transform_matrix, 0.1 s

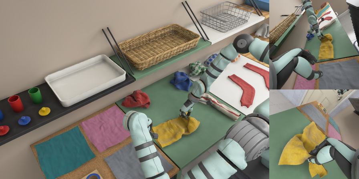R 459 47 51, 0 -11 -99, 21 97 -11, 0, tips 12 28 106, 20 38 104, 3 43 106. L 392 374 215, 0 0 -100, -57 82 0, 32, tips 13 -17 105, 18 -62 105, 3 -62 105. Base. Camera -129 776 1028, 63 -43 -65, -58 -81 -4
right matrix: -0.978 0.208 -0.002 0.459 0.207 0.972 -0.114 0.047 -0.022 -0.112 -0.994 0.051; gripper: 0.000; thumb: 0.012 0.028 0.106; index: 0.020 0.038 0.104; middle: 0.003 0.043 0.106
left matrix: -0.820 -0.572 -0.003 0.392 -0.572 0.820 -0.003 0.374 0.004 -0.001 -1.000 0.215; gripper: 0.032; thumb: 0.013 -0.017 0.105; index: 0.018 -0.062 0.105; middle: 0.003 -0.062 0.105
base: 0.000 0.000 0.000

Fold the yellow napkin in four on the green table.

right matrix: -0.980 0.201 0.001 0.461 0.198 0.967 -0.160 0.061 -0.033 -0.156 -0.987 0.060; thumb: 0.014 0.052 0.097; index: 0.016 0.029 0.099; middle: 0.003 0.036 0.102
left matrix: -0.820 -0.572 -0.002 0.392 -0.572 0.820 -0.003 0.374 0.004 -0.001 -1.000 0.215; middle: 0.003 -0.061 0.105
